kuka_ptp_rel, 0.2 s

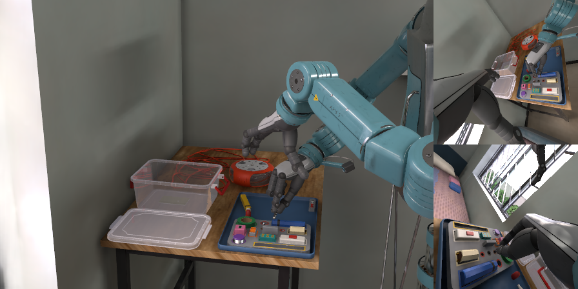R joints 44 27 -85 108 -8 -43 59, 411 48 69, 28 26 -92, 66 65 38, 0, tips 15 38 125, 16 54 126, 6 44 65. L joints 32 58 -25 131 66 -74 6, 405 217 225, 0 0 -100, -71 71 0, 96, tips 15 36 106, 21 -129 107, 4 -130 108. Torso joints 323. Base. Camera 320 1250 598, 18 -94 -30, -98 -19 1

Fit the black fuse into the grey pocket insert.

R: PTP_REL {A1 -1.49, A2 -1.55, A3 0.47, A4 -3.08, A5 -2.08, A6 1.56, A7 0.74}
L: PTP_REL {A1 -0.05, A2 0.04, A3 0.03, A4 -0.07, A5 0.06, A6 0.07, A7 -0.08}
